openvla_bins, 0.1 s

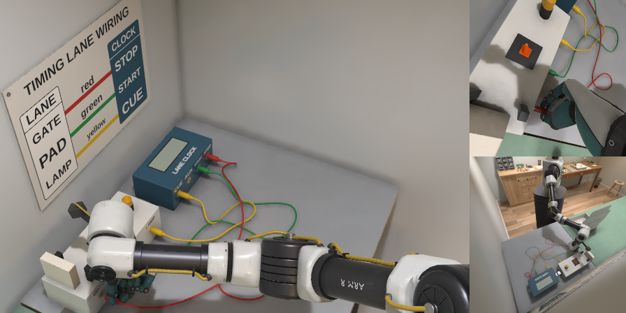R -232 279 1176, -32 90 30, 53 -9 84, 6, tips 14 33 125, 24 54 126, 7 55 125, -10 41 61, -22 40 55. Base. Camera 1052, 1 -73 -68

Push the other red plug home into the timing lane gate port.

127 128 128 128 128 128 0 128 128 128 128 128 128 128 128 128 128 128 128 128 128 128 128 128 128
